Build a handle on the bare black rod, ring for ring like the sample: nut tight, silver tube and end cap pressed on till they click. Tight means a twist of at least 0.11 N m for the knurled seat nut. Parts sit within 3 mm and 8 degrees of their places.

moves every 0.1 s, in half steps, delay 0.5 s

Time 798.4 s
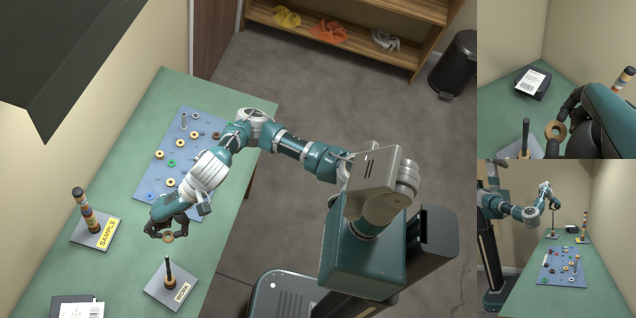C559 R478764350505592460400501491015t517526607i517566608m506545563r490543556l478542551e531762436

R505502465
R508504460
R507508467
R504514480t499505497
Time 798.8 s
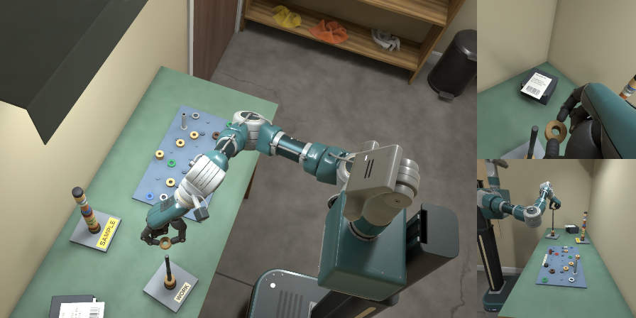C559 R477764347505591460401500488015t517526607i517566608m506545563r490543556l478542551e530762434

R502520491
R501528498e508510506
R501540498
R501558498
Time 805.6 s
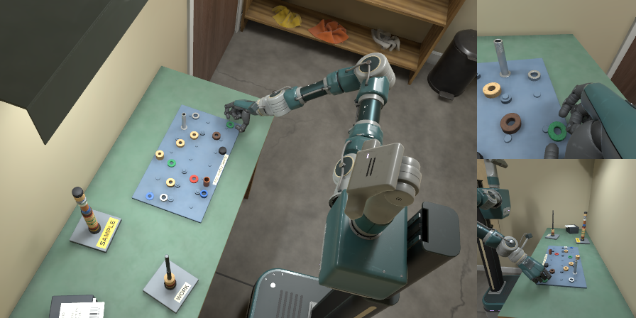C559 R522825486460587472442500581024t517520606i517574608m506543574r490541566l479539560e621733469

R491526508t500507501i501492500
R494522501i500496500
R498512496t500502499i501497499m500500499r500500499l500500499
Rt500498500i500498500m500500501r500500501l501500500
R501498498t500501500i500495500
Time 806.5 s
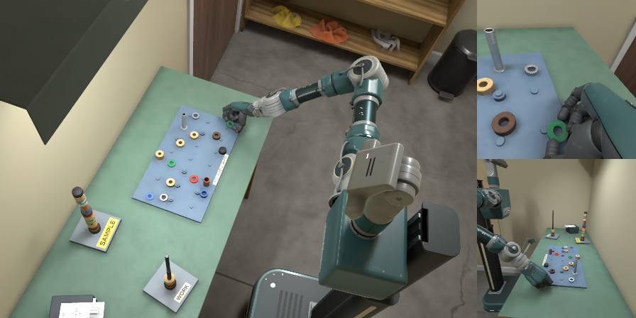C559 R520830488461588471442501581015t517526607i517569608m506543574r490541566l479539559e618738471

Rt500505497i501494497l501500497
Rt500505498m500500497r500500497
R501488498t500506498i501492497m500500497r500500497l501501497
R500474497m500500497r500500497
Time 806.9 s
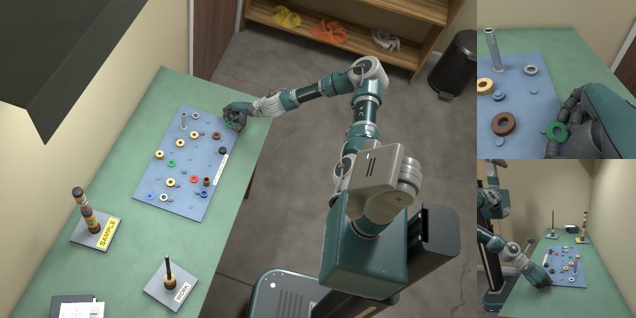C559 R520830488461588471442501581014t517526607i517566608m506543575r490540566l479539560e618738471

R503456497500496500500m500500497r500500497l500500498
R501442490501490498500m500500497r500500497l500500498
R490436463503484500500
R479440428503480500500m500500497r500501497l500501498
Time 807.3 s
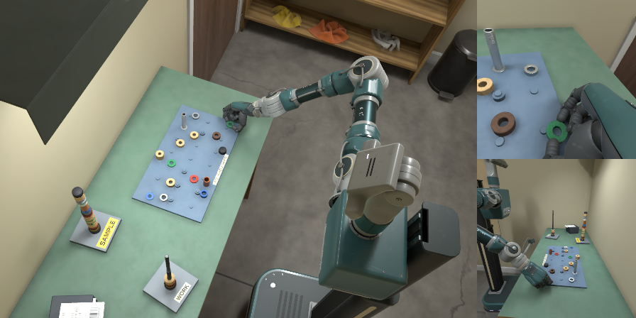C559 R520830488461588471442501581014t517526607i517566608m506543571r490540563l479539557e618738471

R474448406503478500500
R472452399503478500500e501496498
R469456396503480500500m500501498r499501499l500501499
R469456396503480500500
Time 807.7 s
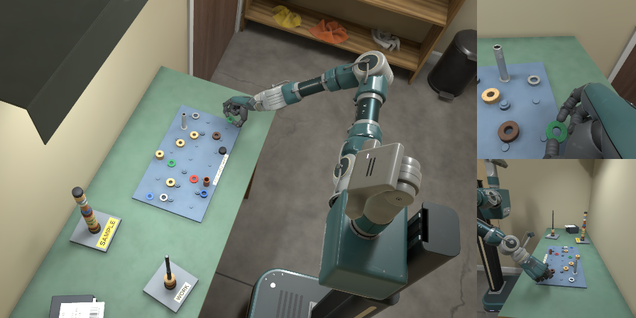C559 R520820487463588470438501579014t518526607i517566608m506543567r490540559l479540554e619732470

R469456396501478498500
R469456396501478498500m500501499r500501499l500501499
R469456396503478500500
R469456396503478500500
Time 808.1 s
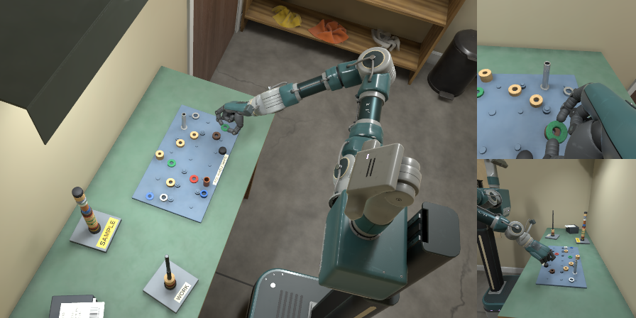C559 R514810468468589467427500568014t518526607i517566608m507543565r491541557l479540552e620727469

R468456395503478500500
R468456395503478500500
R468456395503478500500
R468456395503480500500
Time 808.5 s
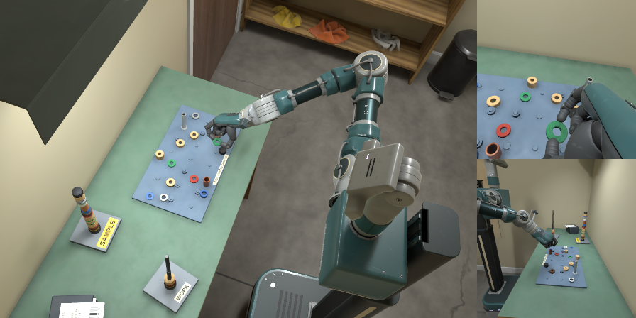C559 R508801446475590464417499556014t518526607i517566608m506545563r490542556l478542551e617732470

R469456393503480500500
R471456395503478500500
R469454396504478498500
R469454396504480498500
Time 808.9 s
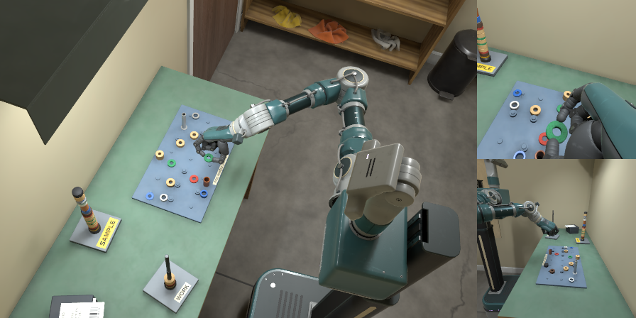C559 R501792425481591463410499543014t518526607i517566608m506545563r490543556l478542551e608751472

R469456396503480500500e384508452
R472456396503478500500
R472456396503478500500
R471456395503478500500
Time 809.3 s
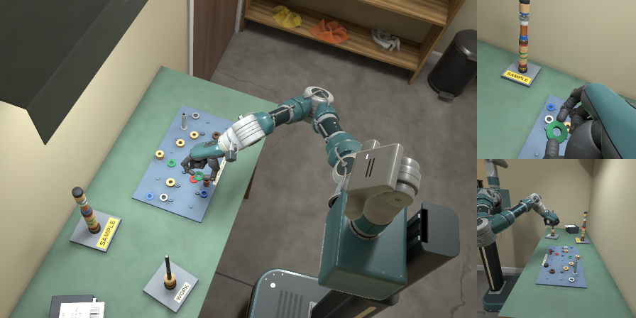C559 R494783404487592462404498528014t518526607i517566608m506545563r490543556l478542551e585770467

R471462395503480500500
R471466395503480500500
R472476396503480500500
R474484403503482500500
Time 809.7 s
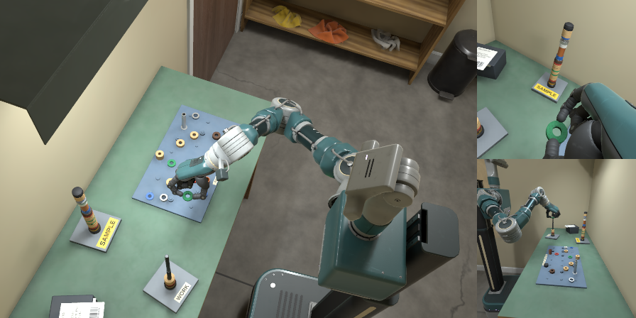C559 R488774383494593463401499513014t518526607i517566608m506545563r490543556l478542551e559773457

R480492424502486501500
R487496450502490501500
R495498475
hold
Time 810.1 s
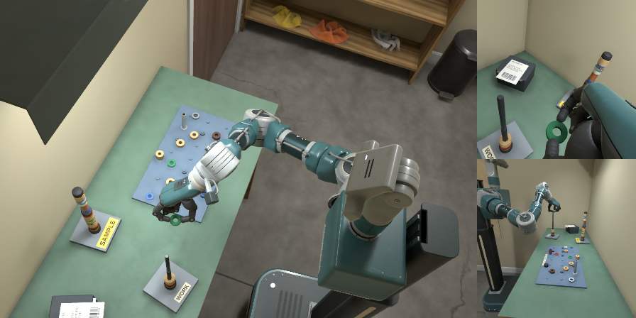C559 R481766361500593465400500498014t518526607i517566608m506545563r490543556l478542551e538769442

hold
hold
R503500481
R504502467
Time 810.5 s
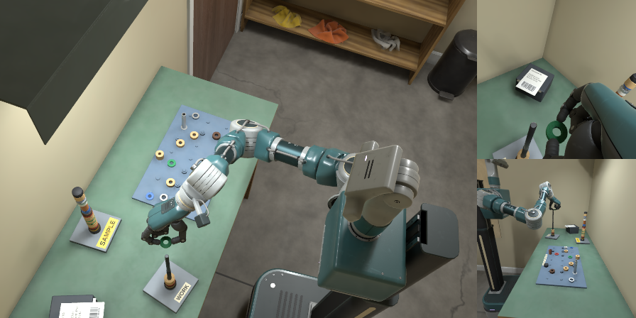C559 R477765347504594466401500488014t518526607i517566608m506545563r490543556l478542551e528766430

R506504461
R507506467
R505512478
R503518490
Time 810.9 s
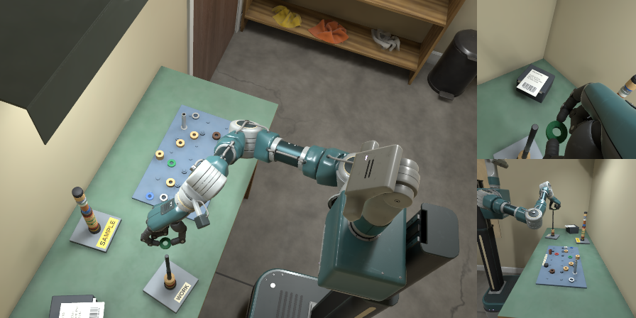C559 R477765347504594466401500489014t518526607i517566608m506545563r490543556l478542551e528766429

R503528497497500500500
R501538498
R501554498496500499500e521532515
R501568498496500499500
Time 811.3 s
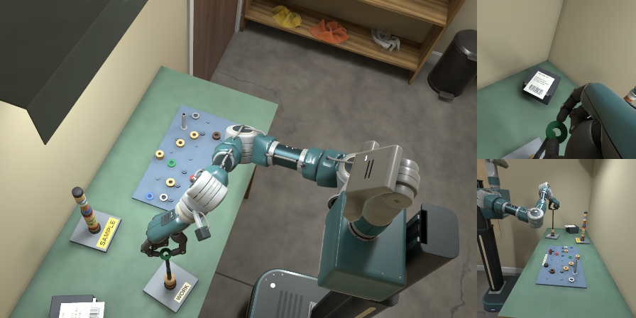C559 R478766340504594466401500489014t518526607i517566608m506545563r490543556l478542551e525766424

R501578498
R501580498
R501572498t499505497i501494498
R501558498t499503498i501496499
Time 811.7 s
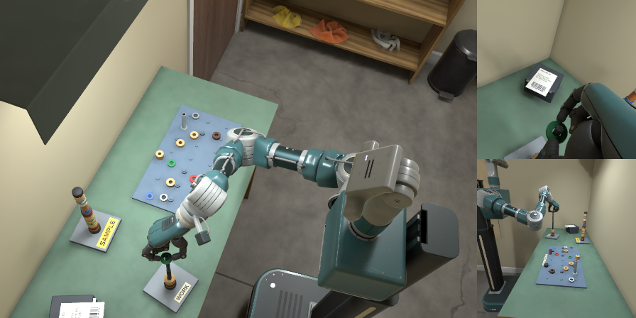C559 R478772340504594465401500489014t518526607i517566608m506545563r490543556l478542551e527770425

R501542498t498503498m500499502r500500501l501499501
R501528498m500499503r500500502l501499502
R501516498r500499503
R498512499500500500500
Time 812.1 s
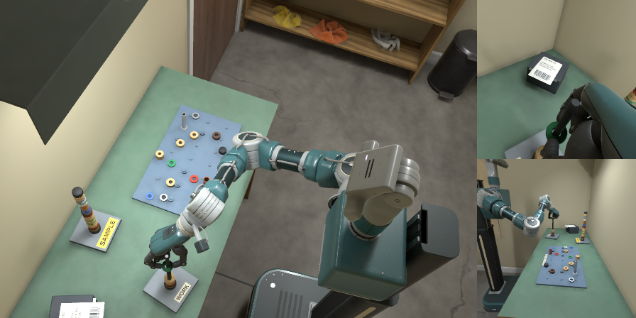C559 R478789340504593463401500489014t518526607i517565608m506545563r490543556l478542551e533779428

hold
Ri500496498
R500500497t500503499i501495498r500501499
R501498498t500504498i501494497m500501499r500501498l500500499
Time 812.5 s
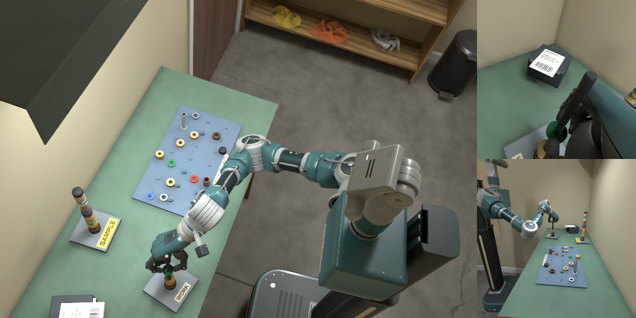C559 R478796340504593463401500489014t517526607i518566608m506544565r490542557l479541552e536784428

R503498497t500505498m500501498
R503500497i501493496r500501498
R503502497l500501499
Rm500500499
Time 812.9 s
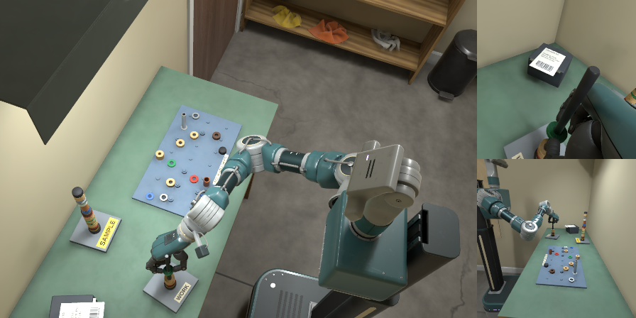C559 R478797340504593463401500488013t517527606i518565608m506544565r490542559l479541553e537785428

hold
hold
hold
R500500497
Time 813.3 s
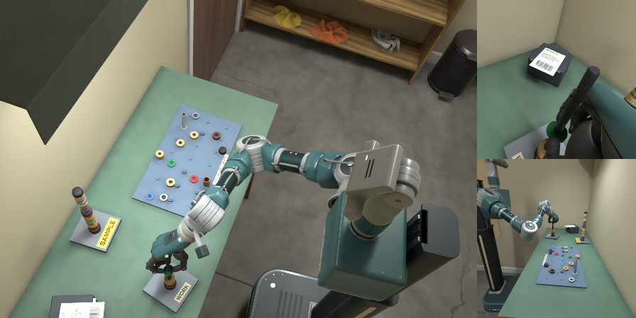C559 R478797340504593463401500489013t517527606i518566608m506545564r490543557l478541552e537785428

R501500496
hold
R504500495
R504500498
R503500500
R500500500t500503499i501493497
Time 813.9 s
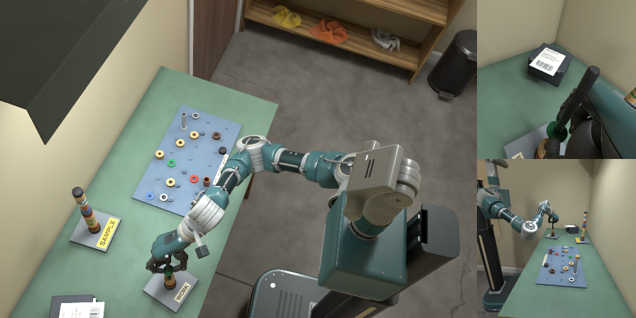C559 R478797340504593463401500489013t517527606i518566608m506545563r490543556l478542551e537785428

R501502498t500501500i501495498
R501504498t499500500m500500502r500499501l501499501
Rm500499503r500499502l501499502
Rt499501500i500494498
